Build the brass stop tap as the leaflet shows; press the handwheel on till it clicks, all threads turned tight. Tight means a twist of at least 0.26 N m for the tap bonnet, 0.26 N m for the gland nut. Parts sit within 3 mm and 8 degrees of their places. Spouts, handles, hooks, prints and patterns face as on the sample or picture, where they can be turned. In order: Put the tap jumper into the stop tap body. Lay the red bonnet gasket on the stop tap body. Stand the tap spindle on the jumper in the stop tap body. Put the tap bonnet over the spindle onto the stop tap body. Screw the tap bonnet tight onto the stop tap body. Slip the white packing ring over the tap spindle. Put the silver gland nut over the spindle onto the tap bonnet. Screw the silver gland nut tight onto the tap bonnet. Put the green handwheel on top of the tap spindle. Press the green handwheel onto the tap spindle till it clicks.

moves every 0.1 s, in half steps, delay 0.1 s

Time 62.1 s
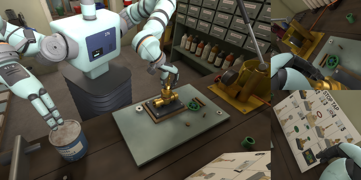C541 R453558300500600500577500436080t513490603i518589604m503590605e371513351 L535592362500600500402500482016t513475605i520448605m506447606e536524424

L501496503500548500500m499509496
L501498503500588500500i498510497m500510496
L501498506500604500500
L501496506499606502500
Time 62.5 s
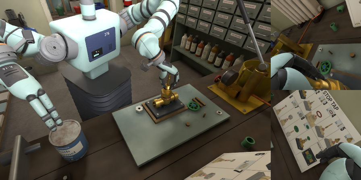C541 R453558300500600500577500436080t513490603i518589604m503590605e371513351 L535592362500600500404500527013t514473604i520448605m505447605e549530434

L501498503499608502500
L501498503500608500500
L501496503500608500500
L501498503499610502500t498480492
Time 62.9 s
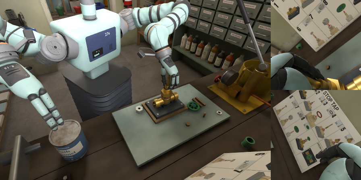C541 R453558300500600500577500436080t513490603i518589604m503590605e371513351 L535592362500600501454499589013t515473604i519448606m505447605e562546450

L501498503499608502500
L501498503499608502500
L502498501499608502500
L502496501499608502500
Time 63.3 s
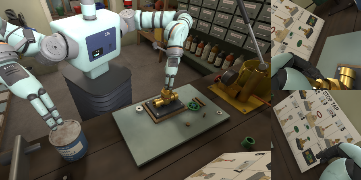C541 R453558300500600500577500436080t513490603i518589604m503590605e371513351 L535592362501600500534499594013t515473604i519448606m505447605e564558452

L501496503501608503500
L499498502502610501500
L499496502500610500500t497481493
L499496502500602500500
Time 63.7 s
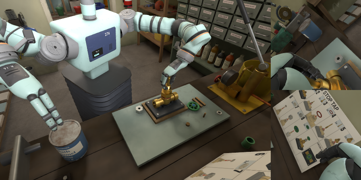C541 R453558300500600500577500436080t513490603i518589604m503590605e371513351 L535592362501600500592499539013t515473604i520447606m505447606e558562438

L499496502500562500500
L499496502502522501500
hold
L499496502500500500500
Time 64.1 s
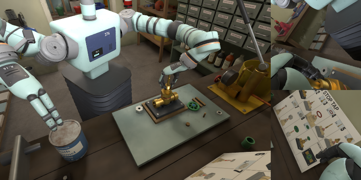C541 R453558300500600500577500436080t513490603i518589604m503590605e371513351 L535592362500600500600500501013t514473604i520448606m505447606e553560431

hold
hold
L499496502500502500500t498486495i499508497m500508497
Lt499495499i500503499m500503499
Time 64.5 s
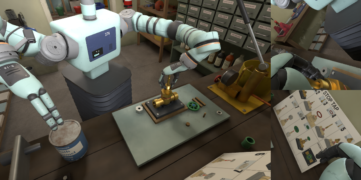C541 R453558300500600500577500436080t513490603i518589604m503590605e371513351 L535592362500600499600500501013t514473604i520448606m505447606e553560431

L499496502500502500500t500501500i500499500m500499500
L499496502500496500500t500501500i500499500m500499500
L499496502500460500500t500501500i499498500m500498500
L498498503500422500500t499502500i499498500m500498500
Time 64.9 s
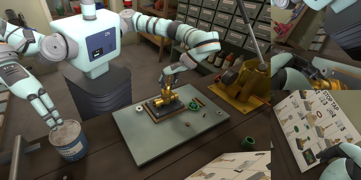C541 R453558300500600500577500436080t513490603i518589604m503590605e371513351 L535592362500600500600500506017t514476605i520446606m506445606e555561433

L500498504500406500500t499505500i499494500m500495500
L500496504499404502500t499505499
L498496503499402502500i501497499m500498499
L498498503499402502500t499501500
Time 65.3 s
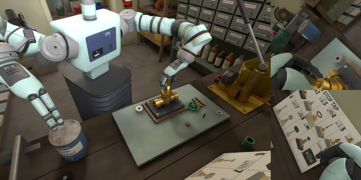C541 R453558300500600500577500436080t513490603i518589604m503590605e371513351 L536592362501600500572499570027t513480604i519440606m506441606e563561449

L498496503499404502500i501501500
L498496503499404502500
L499498502500404500500
L499498502500402500500
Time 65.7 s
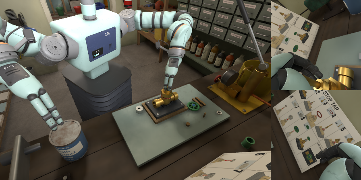C541 R453558300500600500577500436080t513490603i518589604m503590605e371513351 L535592362500600501506499600027t513480605i520441605m506441605e564550453

L501496503498402499500
L499496502498402499500
L499496502500402500500
L500496500500402500500
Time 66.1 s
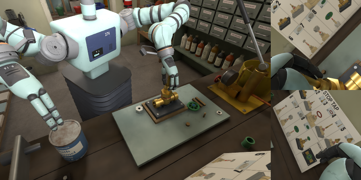C541 R453558300500600500577500436080t513490603i518589604m503590605e371513351 L535592362500600500437500578027t512480605i520441606m506441605e557536443

L499496502500402500500
L500496504500402500500t500497500i500504500m500502500
L500496504501402498500t500495500i500506500m500505500
L499496502503408499500t500495500i500506500
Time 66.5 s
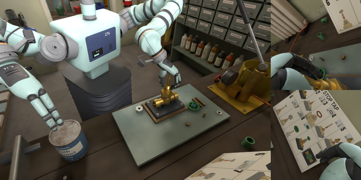C541 R453558300500600500577500436080t513490603i518589604m503590605e371513351 L535592362500600499401500514024t513479605i520443606m506442605e541524429

L497494501500444500500t500497500i500506500m500505500e440478460
Lt501501500i500506500m500505500
Lt500499500i500502500m500501500
L500496504500502500500t501491498i499504498m499503498
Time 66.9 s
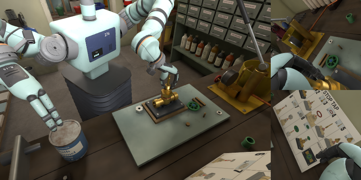C541 R453558300500600500577500436080t513490603i518589604m503590605e371513351 L535592362500600499402500480017t512477605i521449606m506446606e534521424

L498498503500504500500t502483495i498507497m499506497
L496498502500512500500t501487496i499505498m500504498
L498496503502548501500t501487496i499507498m500505498
L500498504502586501500m500506497
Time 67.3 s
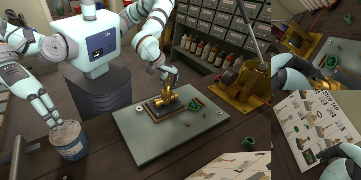C541 R453558300500600500577500436080t513490603i518589604m503590605e371513351 L535592362500600500401500490014t513474604i520448606m505446605e537522427

L501498506499604502500t501486496i498509497m500508497
L500496504499608502500t501484494i498510496m500508497e589568572
L500496504500608500500t500482494i498511496m500509497
L500498504497608501500
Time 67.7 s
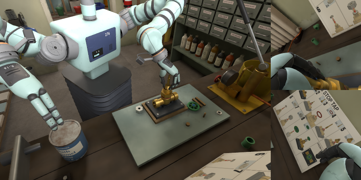C541 R453558300500600500577500436080t513490603i518589604m503590605e371513351 L535592362500600501423499563013t514474604i520449605m506447605e556535443

L500498504499608502500t499482493
L500496504500608500500
L501496503499606502500
L501498503499606502500
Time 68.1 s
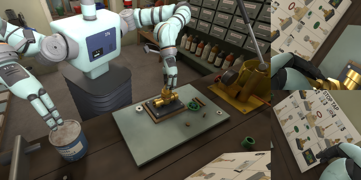C541 R453558300500600500577500436080t513490603i518589604m503590605e371513351 L535592362501600501494499600013t514474604i521449605m506447605e564549454

L501498503499608502500
L502496501501608503500
L501496503501608503500
L501496503501610503500
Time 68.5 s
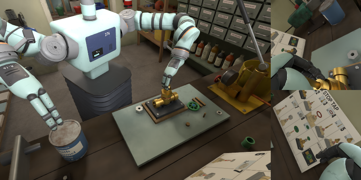C541 R453558300500600500577500436080t513490603i518589604m503590605e371513351 L535592362501600500568499573013t514474604i521449605m506447605e562560447

L501496503502610501500
L499496502502602501500
L499496502500562500500
L499496502500522500500
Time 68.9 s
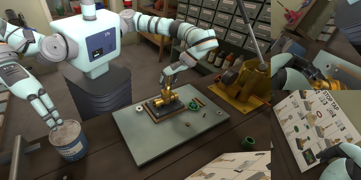C541 R453558300500600500577500436080t513490603i518589604m503590605e371513351 L535592362500600499600500506013t514474604i521449605m506447605e554560432

hold
hold
Lt499487496i498508497m499507497
L499496502503502499500t499496499i499503499m500502499
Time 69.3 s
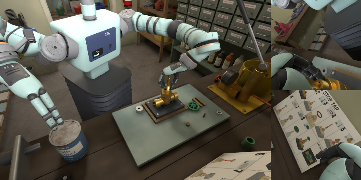C541 R453558300500600500577500436080t513490603i518589604m503590605e371513351 L535592362500600499600500501013t514474604i521449605m506447605e553560431

Lt500501500i500499500m500499500e492508490
L499496502500496500500t500501500i500499500m500499500
L498496503500460500500t500502500i500499500m500498500
L500496504500422500500t499502500i500498500m500498500
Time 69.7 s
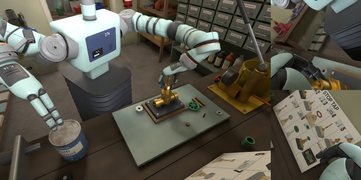C541 R453558300500600500577500436080t513490603i518589604m503590605e371513351 L535592362500600500600500506017t514476604i521447606m506445605e555562433

L500498504499406502500t499505500i500494500m500496500
L500498504499404502500t499504500i499493499
L498496503499402502500i499495499
L497496501499402502500i499499500
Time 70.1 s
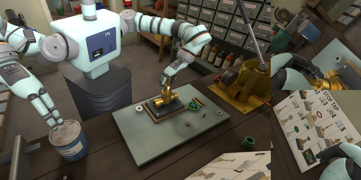C541 R453558300500600500577500436080t513490603i518589604m503590605e371513351 L536592362501600500572499570026t513480604i521441605m506441605e563562449

L499496502499404502500e513468536
L498498503499404502500
L498498503500404500500
L499496502500402500500
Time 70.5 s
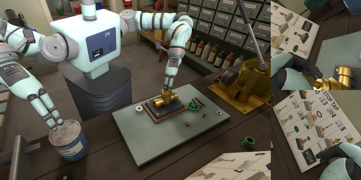C541 R453558300500600500577500436080t513490603i518589604m503590605e371513351 L535593362500600500506500600027t513480604i520441606m506441605e564552453

L499496502499402502500
L499496502498402499500
L500496500500402500500
L500496500500402500500
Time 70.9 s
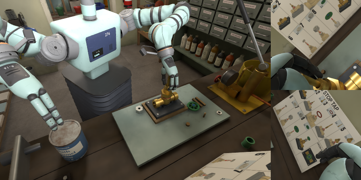C541 R453558300500600500577500436080t513490603i518589604m503590605e371513351 L535593362500600500437500578027t513480604i520441606m506441605e557539443

L499496502501400498500e428430427
L500496504501402498500t500498500i500504500m499503500
L500496504500402500500t500495500i500506500m499505500
L498496503500408500500i500506500m500505500e415460440
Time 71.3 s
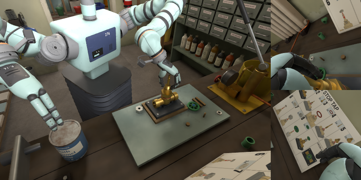C541 R453558300500600500577500436080t513490603i518589604m503590605e371513351 L535593362500600499401500514025t513480604i520443606m505442605e541525429

L499494502500444500500t500496500i500506500m500505500e439472462
Lt500497500i500506500m500505500
L500498504502500501500t499500500i500502499m500501499
Lt501493498i499504498m500504498
